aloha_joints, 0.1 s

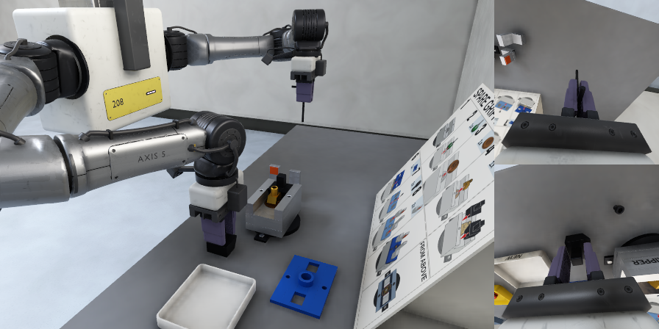R joints 79 54 -89 119 81 -86 67, 445 -238 40, 0 0 -100, 4 100 0, 26. L joints 88 46 -76 114 94 -102 68, 470 200 186, 0 0 -100, 0 100 0, 5. Torso joints 280. Base. Camera 701 -684 390, -38 83 -40, 91 41 -2
[1.538, 0.804, -1.320, 1.985, 1.639, -1.785, 1.189, 0.05, 1.382, 0.941, -1.562, 2.071, 1.406, -1.502, 1.172, 0.27, 0.280, 0.000, 0.000, 0.000]

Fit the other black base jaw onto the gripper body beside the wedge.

[1.538, 0.804, -1.320, 1.985, 1.640, -1.786, 1.189, 0.00, 1.378, 0.941, -1.558, 2.071, 1.404, -1.504, 1.172, 0.00, 0.280, 0.000, 0.000, 0.000]
